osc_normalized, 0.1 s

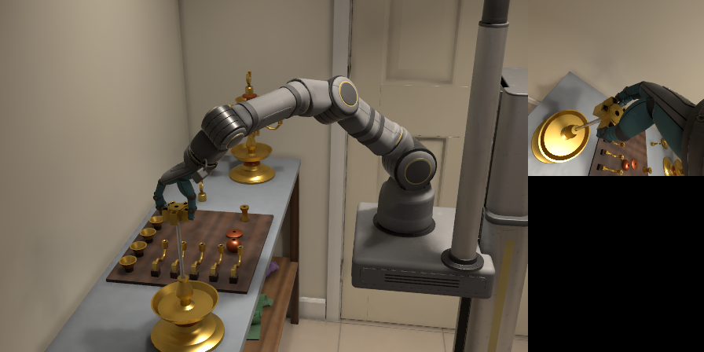R 517 334 304, 1 -2 -100, 97 -25 2, 48, tips 14 9 105, 19 70 105, 6 68 105. Base. Camera 146 1336 857, 17 -89 -42, -98 -18 -2

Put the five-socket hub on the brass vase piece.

[-0.001, 0.001, -0.011, 0.000, 0.000, 0.000, 0.20, 0.000, 0.000, 0.000, 0.000, 0.000, 0.000, 0.000, 0.000, 0.000, 0.000, 0.000, 0.000]
